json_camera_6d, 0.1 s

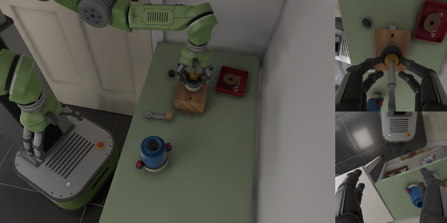R -299 61 772, 1 54 84, 53 -71 45, 126, tips 18 -74 147, 18 74 147, -18 74 147, -18 -74 147. L 89 -116 998, 0 54 84, 98 16 -10, 37, tips 18 26 146, 18 -27 147, -18 -25 146, -18 26 146. Base. Camera 918, 0 -54 -84
{"right": {"position": [-0.299, 0.061, 0.772], "rotation": [-0.846, -0.446, 0.293, 0.534, -0.714, 0.453], "gripper": 0.126, "thumb": [0.018, -0.074, 0.147], "index": [0.018, 0.074, 0.147], "middle": [-0.018, 0.074, 0.147], "ring": [-0.018, -0.074, 0.147]}, "left": {"position": [0.089, -0.116, 0.998], "rotation": [0.185, -0.828, 0.529, 0.983, 0.158, -0.096], "gripper": 0.037, "thumb": [0.018, 0.026, 0.146], "index": [0.018, -0.027, 0.147], "middle": [-0.018, -0.025, 0.146], "ring": [-0.018, 0.026, 0.146]}, "base": [0.000, 0.000, 0.000]}

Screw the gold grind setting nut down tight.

{"right": {"position": [-0.299, 0.061, 0.772], "rotation": [-0.846, -0.446, 0.293, 0.534, -0.714, 0.453], "gripper": 0.126, "thumb": [0.018, -0.074, 0.147], "index": [0.018, 0.074, 0.147], "middle": [-0.018, 0.074, 0.147], "ring": [-0.018, -0.074, 0.147]}, "left": {"position": [0.098, -0.116, 0.998], "rotation": [-0.323, -0.797, 0.511, 0.946, -0.274, 0.171], "gripper": 0.037, "thumb": [0.018, 0.026, 0.146], "index": [0.018, -0.026, 0.147], "middle": [-0.018, -0.026, 0.146], "ring": [-0.018, 0.025, 0.146]}, "base": [0.000, 0.000, 0.000]}
